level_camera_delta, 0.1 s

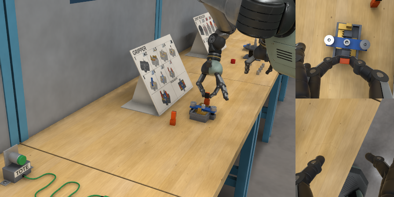R 538 474 1575, -1 92 38, 100 0 2, 82, tips 0 -51 145, 23 101 131, 0 49 147, -23 103 129. L 277 530 1393, -15 90 -42, -90 6 43, 11, tips 0 16 144, 23 -82 144, 0 -14 146, -23 -79 145. Base. Camera 619, 1 37 93, 100 -4 0

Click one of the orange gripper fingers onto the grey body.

R500500500500500500501t500500500i500502498m500500500r500500500 L501503500500500500489i500499500m500500500r500499500 B500500500
